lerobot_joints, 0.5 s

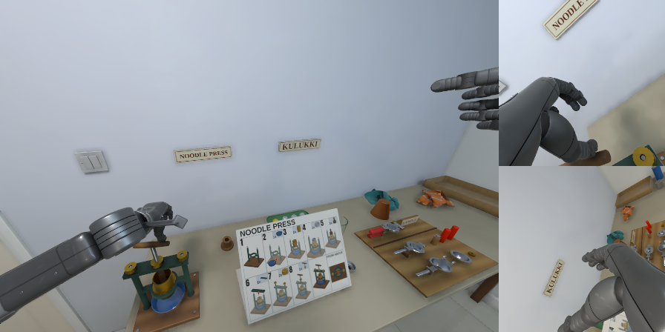R joints 33 131 18 126 -87 58 -30, 355 -299 694, 87 45 -21, 43 -89 -15, 96, tips 15 -12 123, 21 106 124, 4 106 125, -13 107 122, -28 104 102. L joints 55 58 -47 129 29 -89 65, 482 272 307, 33 7 -94, -92 -21 -34, 54, tips 13 -13 124, 23 -82 126, 7 -82 126, -10 -40 66, -21 -39 59. Torso joints 367. Base. Camera 86 1 694, 91 2 -40, 2 -100 0
{"right_j1.pos": 33.3, "right_j2.pos": 130.9, "right_j3.pos": 18.1, "right_j4.pos": 125.8, "right_j5.pos": -87.2, "right_j6.pos": 57.5, "right_j7.pos": -29.8, "right_grip.pos": 100, "right_thumb_x.pos": 14.9, "right_thumb_y.pos": -12.1, "right_thumb_z.pos": 123.1, "right_index_x.pos": 21.1, "right_index_y.pos": 105.7, "right_index_z.pos": 124.2, "right_middle_x.pos": 3.9, "right_middle_y.pos": 106.3, "right_middle_z.pos": 125.3, "right_ring_x.pos": -12.6, "right_ring_y.pos": 106.7, "right_ring_z.pos": 121.6, "right_little_x.pos": -28.1, "right_little_y.pos": 104.4, "right_little_z.pos": 102.2, "left_j1.pos": 54.7, "left_j2.pos": 58.4, "left_j3.pos": -46.7, "left_j4.pos": 129.2, "left_j5.pos": 28.9, "left_j6.pos": -89.4, "left_j7.pos": 65.4, "left_grip.pos": 56, "left_thumb_x.pos": 13.4, "left_thumb_y.pos": -13.1, "left_thumb_z.pos": 124.0, "left_index_x.pos": 23.4, "left_index_y.pos": -82.4, "left_index_z.pos": 125.6, "left_middle_x.pos": 6.7, "left_middle_y.pos": -81.9, "left_middle_z.pos": 125.8, "left_ring_x.pos": -9.7, "left_ring_y.pos": -40.0, "left_ring_z.pos": 66.0, "left_little_x.pos": -21.2, "left_little_y.pos": -38.7, "left_little_z.pos": 59.3, "t1.pos": 367.1, "forward.pos": 0.0, "left.pos": 0.0, "turn_left.pos": 0.0}

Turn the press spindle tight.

{"right_j1.pos": 33.2, "right_j2.pos": 130.9, "right_j3.pos": 18.1, "right_j4.pos": 125.8, "right_j5.pos": -87.3, "right_j6.pos": 57.4, "right_j7.pos": -29.8, "right_grip.pos": 100, "right_thumb_x.pos": 14.9, "right_thumb_y.pos": -12.0, "right_thumb_z.pos": 123.1, "right_index_x.pos": 21.1, "right_index_y.pos": 105.6, "right_index_z.pos": 124.3, "right_middle_x.pos": 3.9, "right_middle_y.pos": 106.3, "right_middle_z.pos": 125.3, "right_ring_x.pos": -12.6, "right_ring_y.pos": 106.7, "right_ring_z.pos": 121.6, "right_little_x.pos": -28.1, "right_little_y.pos": 104.3, "right_little_z.pos": 102.2, "left_j1.pos": 46.8, "left_j2.pos": 74.0, "left_j3.pos": -41.0, "left_j4.pos": 137.5, "left_j5.pos": 34.0, "left_j6.pos": -81.6, "left_j7.pos": 69.1, "left_grip.pos": 59, "left_thumb_x.pos": 16.0, "left_thumb_y.pos": -10.9, "left_thumb_z.pos": 125.0, "left_index_x.pos": 23.4, "left_index_y.pos": -82.9, "left_index_z.pos": 125.5, "left_middle_x.pos": 6.7, "left_middle_y.pos": -82.1, "left_middle_z.pos": 125.8, "left_ring_x.pos": -9.8, "left_ring_y.pos": -40.0, "left_ring_z.pos": 65.8, "left_little_x.pos": -20.6, "left_little_y.pos": -38.8, "left_little_z.pos": 58.9, "t1.pos": 367.1, "forward.pos": -0.1, "left.pos": 0.1, "turn_left.pos": 0.0}
